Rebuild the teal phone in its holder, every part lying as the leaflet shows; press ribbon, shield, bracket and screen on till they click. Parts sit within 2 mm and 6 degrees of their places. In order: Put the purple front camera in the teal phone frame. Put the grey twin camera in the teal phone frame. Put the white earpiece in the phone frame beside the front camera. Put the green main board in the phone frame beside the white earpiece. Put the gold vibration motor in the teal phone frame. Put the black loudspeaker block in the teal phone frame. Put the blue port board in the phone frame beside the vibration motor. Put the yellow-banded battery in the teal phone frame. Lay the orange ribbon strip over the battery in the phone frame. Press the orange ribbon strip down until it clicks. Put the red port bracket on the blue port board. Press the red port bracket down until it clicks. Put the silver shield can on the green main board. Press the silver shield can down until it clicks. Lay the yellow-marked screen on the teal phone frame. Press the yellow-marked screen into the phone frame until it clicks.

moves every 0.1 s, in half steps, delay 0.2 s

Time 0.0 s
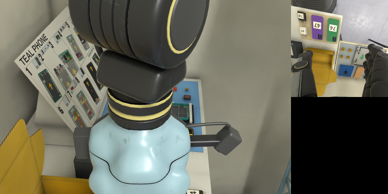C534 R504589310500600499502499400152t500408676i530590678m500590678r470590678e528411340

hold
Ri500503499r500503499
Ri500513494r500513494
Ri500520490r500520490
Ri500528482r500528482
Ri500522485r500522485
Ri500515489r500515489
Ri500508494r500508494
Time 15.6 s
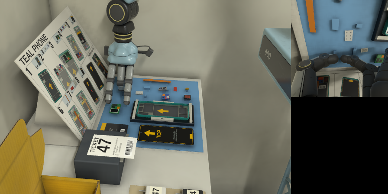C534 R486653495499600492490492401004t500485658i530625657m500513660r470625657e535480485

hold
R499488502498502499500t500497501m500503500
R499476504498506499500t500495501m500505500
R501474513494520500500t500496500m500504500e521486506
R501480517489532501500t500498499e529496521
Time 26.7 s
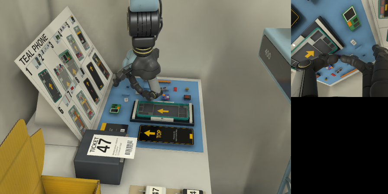C534 R503645471500598520432485572005t500484658i530600674m500512660r470600674e513465431

R498500487502536499500e468528410
R500500485501542498500e472530415
R500500485501548498500
R496500484502552501500
R496502484502550501500
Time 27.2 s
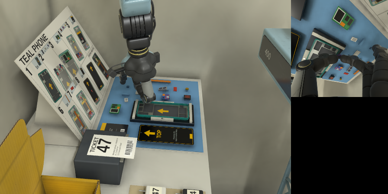C534 R503645467507598519463485592005t500484658i530600674m500512660r470600674e505471409

R497506489500546500500
R498512493500532500500
R497518495500516500500
R501514498501506498500
hold
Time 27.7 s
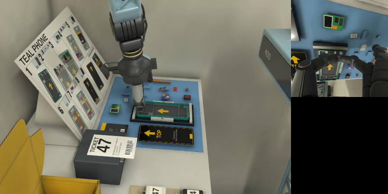C534 R502647464514598515500485599005t500484658i530600674m500512660r470600674e499481391

R500500500
hold
hold
hold
R502504499499500502500
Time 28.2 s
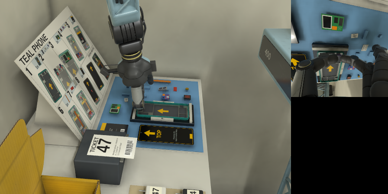C534 R502648464515598515501485599005t500484658i530600674m500512660r470600674e497484390

R502508501499500504500
R502508501
R500506500
hold
hold
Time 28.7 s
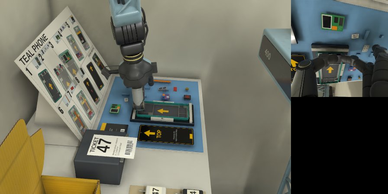C534 R502649464513598515501485599005t500484658i530600674m500512660r470600674e498483394

hold
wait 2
Rt500502499m500497498
Rt500501500m500499500
Rt500499500m500501500
hold
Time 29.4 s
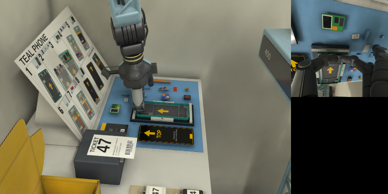C534 R502650464513598515501485599005t500484658i530600674m500512660r470600674e497483394

Rt500498500m500502500
Rt500496500i500509495m500504500r500509495
Rt500497500i500516490r500516490
Ri500516489r500516489
Ri500513490r500513490
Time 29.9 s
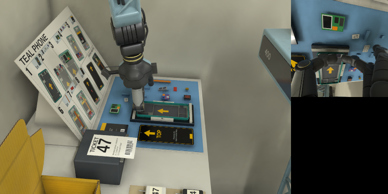C534 R502650464513598515501485599010t500482658i530605672m500515660r470605672e497483394

Ri500510492r500510492
Ri500508494r500508494
hold
hold
R502488501500496500500t500499500m500502500
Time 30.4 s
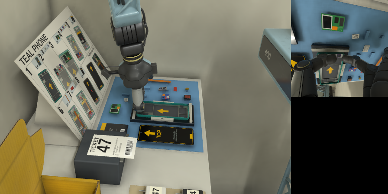C534 R502650464513598515501485599013t500481658i530624658m500516661r470624658e497483394

R503476503500490500500i500501499r500501499
R507478506499476502500
R509490511499466504500
R510496515499460504500i500502498e528452589
R511498512499466504500r500502498e528462585
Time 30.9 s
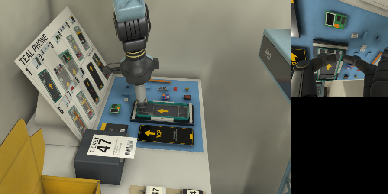C534 R503646464510598516489485598015t500480658i530623658m500518661r470623658e500478396

R509498507497474503500
R509500507498478501500
R506500508498478501500
R507500506498478501500
R506500508497480503500
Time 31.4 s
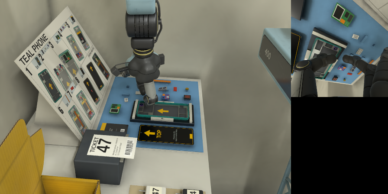C534 R505646467503598517463485592015t500480658i530623659m500518661r470623659e508468418

R506500508497478503500
R507500510497474503500e545488588
R507498510497468503500e542492577
R507498510497464503500e542494572
R509500513497462503500e542496570
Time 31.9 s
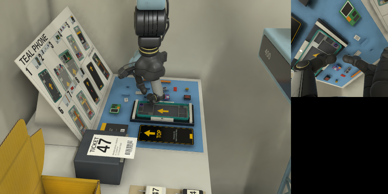C534 R507646470498599516444486582015t500480658i530623659m500518661r470623659e518464442

R513502514495456503500
R513500518493448502500
R516500523491440504500
R518500526491432504500
R518500526491428502500
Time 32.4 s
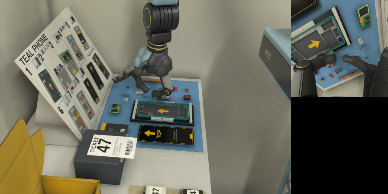C534 R509646474490599510416487552015t500480658i530623659m500518661r470623659e530463460

R518500526491426502500
R518500526490426499500
R519500528490426497500
R517500528490424497500
R516500525491424495500
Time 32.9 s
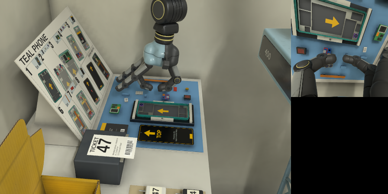C534 R514645480488599494401488488015t500480658i530623659m500518661r470623659e545464477

R517500528493426496500
R516500525493426494500e510514522
R516500525496426493500
R512500524496430493500
R510500522498436493500
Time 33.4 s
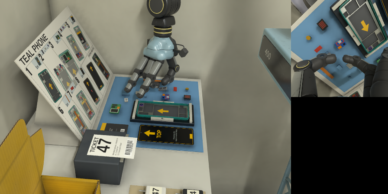C534 R519645487501599484432489428015t500480658i530623659m500518661r470623659e553467487

R512502518498446493500
R509502513499458496500
R506508508499472496500
R503508503501486498500
R500506500
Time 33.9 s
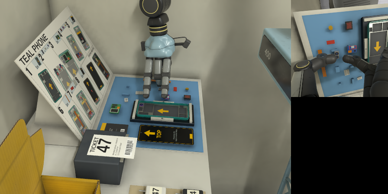C534 R522646492514598486475489404015t500480658i530623659m500518661r470623659e552470489

hold
R500500500
hold
hold
R499508502
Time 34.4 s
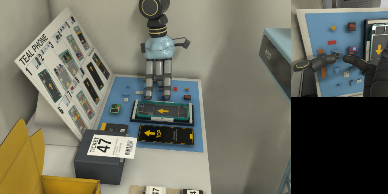C534 R522647492515598486479490403015t500480658i530623659m500518661r470623659e551471489

R497516503
R497522503
R499520502
R500516500
R500510500
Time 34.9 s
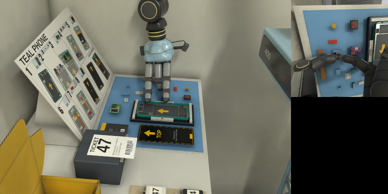C534 R522651493515598486479490403015t500480658i530623659m500518661r470623659e549474490

R500506500
hold
hold
hold
Rt500503500i500502498m500496499r500502498
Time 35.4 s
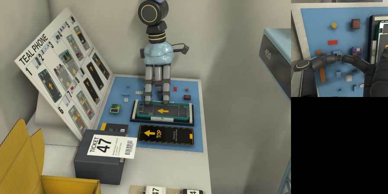C534 R522653493515598486479490403015t500480658i530623659m500518661r470623659e548476491

R498498499t500505500m500494499
hold
R500498500t500504500m500495500
Rt500499500m500499500
Rt500501498i500501499m500496497r500501499
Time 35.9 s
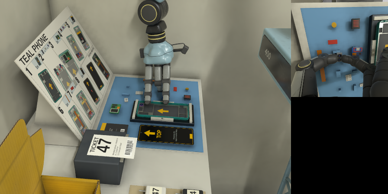C534 R521652493515598486479490403008t500483658i530622659m500514660r470622660e548476491

Ri500496503m500495496r500496503
Rt500503498i500493505m500494497r500494505
Ri500493505m500495498r500493506
Ri500497502r500493505
Rr500493505
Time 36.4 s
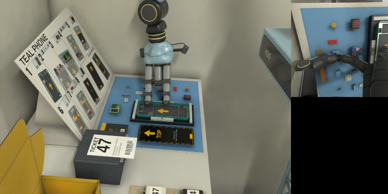C534 R521652493515598486479489403008t500482658i530613666m500513660r470619662e548476491

Ri500502498
Rr500492506
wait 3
R499500502
R500496500
R500486500
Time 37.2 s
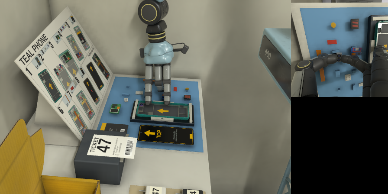C534 R521652492515598486479489403008t500482658i530608670m500513660r470617664e549476491

R499476498502500501500
R491470474501498504500
R482470447501496511500
R472480423504494516500i500505497r500498501
R467492411503494518500
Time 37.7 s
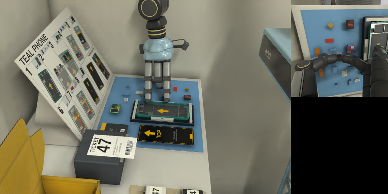C534 R520647489513598486480489403008t500482658i530606672m500513660r470610669e550472489

R465500405503494520500r500498501
R467500405503494520500r500497502
R470500408503494520500r500496502
R470500416501494517500
R476502433500496515500
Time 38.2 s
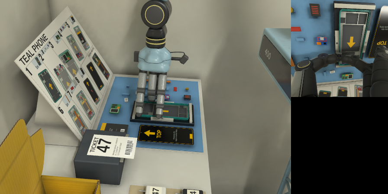C534 R511645465497599490487490401008t500482658i530610669m500513660r470607670e542465476

R482508447501496511500r500497502
R490514470500498506500r500496502
R496516486
R499510498499500502500
hold
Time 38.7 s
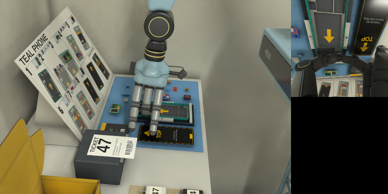C534 R506648451488599491491490401008t500482658i530610669m500513660r470602673e530464463

hold
hold
hold
R497502503
R494504507502502501500
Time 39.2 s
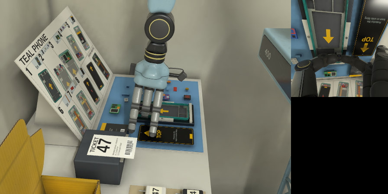C534 R506648451487599491491490401008t500482658i530610669m500513660r470600674e529466463

R494506507
R498504501
hold
hold
hold
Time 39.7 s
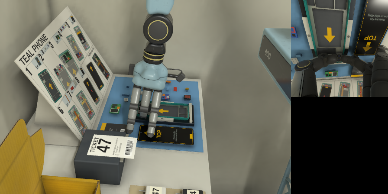C534 R504649452487599492491490401008t500482658i530610669m500513660r470600674e528466462

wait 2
Rt500502499m500498499
Rt500501500m500499500
Rt500499500m500501500
hold
Rt500498500m500502500
Ri500506496m500503500r500510494
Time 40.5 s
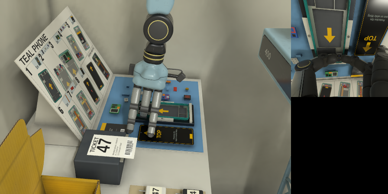C534 R505649452487599492491491401008t500482658i530610669m500514660r470600674e528466462

Rt500499500i500510492r500516490
Ri500510492r500516490
Ri500509493r500514490
Ri500509492r500509493
Rr500506495
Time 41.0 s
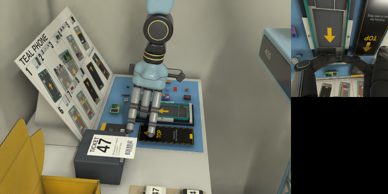C534 R505649452487599492491491401012t500481658i530616665m500516660r470615665e528466462

Ri500505496
Ri500505496
R500494500500502500500
R500482500500508500500i500502498
R497478503500524500500r500501499
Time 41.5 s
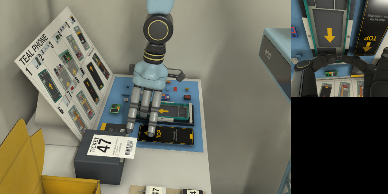C534 R505649452487599492491491401013t500481658i530623659m500517660r470622659e528466462

R493484509500546500500i500502498r500502499
R490492512499564498500i500503497
R492498514499574498500r500501499
R492500514501578498500
R490500514501578498500i500504496r500502498
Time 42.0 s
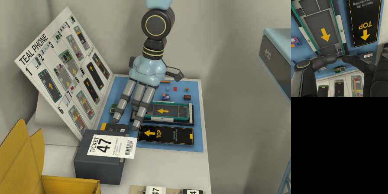C534 R503645454485599496454490412013t500481658i530622659m500517660r470624658e529463459

R490500514500578500500
R492500514498576499500
R492500514498576499500
R490500514498576499500
R490500514500576500500r500503497
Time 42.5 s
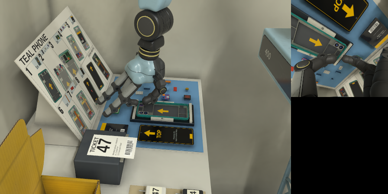C534 R501646458487599505407490464013t500481658i530622659m500517660r470622659e524463451

R490498514500576500500
R490498514498576499500
R490500514498576499500
R489500516500576500500
R490500514500576500500
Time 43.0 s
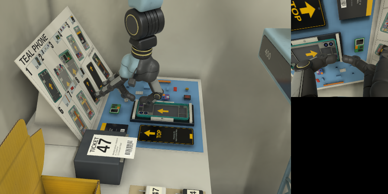C534 R498645462493599510407490535013t500481658i530622659m500517660r470622659e519463443

R490498514499578502500e467514434
R489500516499578502500e463520425
R487500515501576502500
R490500514502576501500
R489498516501576502500
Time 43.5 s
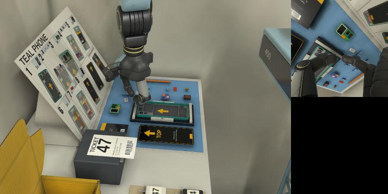C534 R496646466500599511453490588013t500481658i530622659m500517660r470622659e511466427

R491500516501576502500
R491500516501576502500
R490500514502576501500
R489500516502578501500
R491500516501578502500
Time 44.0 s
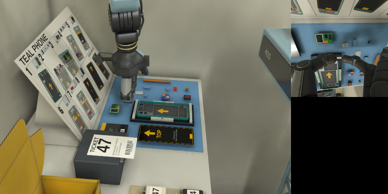C534 R493645470505599509522490597013t500481658i530622659m500517660r470622659e502475409

R491500516503578503500
R491500516504576501500e476544466
R489500516504576501500e477544471
R490500514502574501500e481540480
R492502514502566501500e484534489
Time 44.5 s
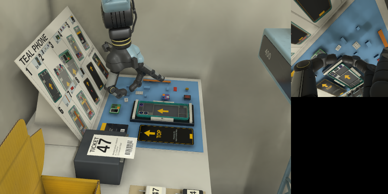C534 R491645473509599505581490558013t500481658i530622659m500517660r470622659e495487398

R495504511502556501500e488528497
R495508509502540501500e490524499
R498516506502522501500e491520502
R499516502e494514505
R500510500499502502500e497506503
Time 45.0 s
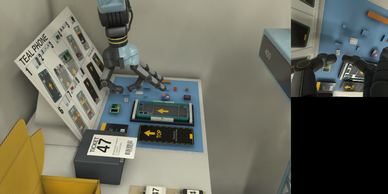C534 R489647476511599501599489511013t500481658i530622659m500517660r470622659e491496395

Re499502502
R500500500500500500500
hold
hold
hold
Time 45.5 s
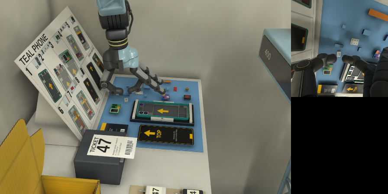C534 R489649477510599501599490509013t500481658i530622659m500517660r470622659e490498395

R502508499
R503518497
R504524495
R501522496
R501516498
R500512500
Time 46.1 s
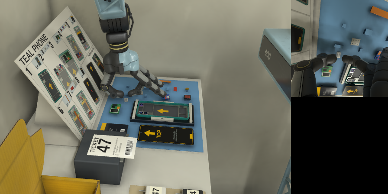C534 R489652476510599501599490509013t500481658i530622659m500517660r470622659e489499396

hold
R500502500
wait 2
Rt500503500i500503497m500497500r500503497
Rt500505500m500495500
hold
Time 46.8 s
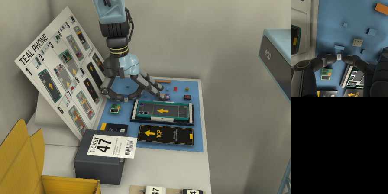C534 R489654476510599501599490509013t500481658i530622659m500517660r470622659e489501397

Rt500504500i500503497m500495500r500503497
Rt500504500m500495500
Rt500500499i500503497m500497498r500503498
Rt500501498i500499501m500495496r500499501
Ri500496503r500495504
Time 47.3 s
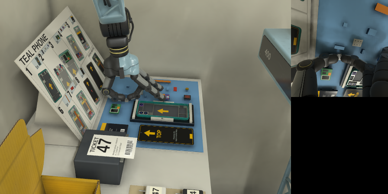C534 R489654476510599501599490509004t500485659i530621660m500513661r470621660e489501397

Rt500504498i500494505m500494497r500492506
Ri500494505r500492506
Ri500493505r500492506
Ri500496503r500492506
hold
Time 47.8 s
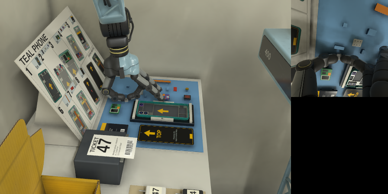C534 R489654476510599501599489509005t500484658i530615666m500512660r470617664e489501397

R500494500i500497502r500492505
R499480498i500499501
R501466496500488500500
R505460491500466500500i500499500r500493504
R508468488500444500500i500500499r500493504
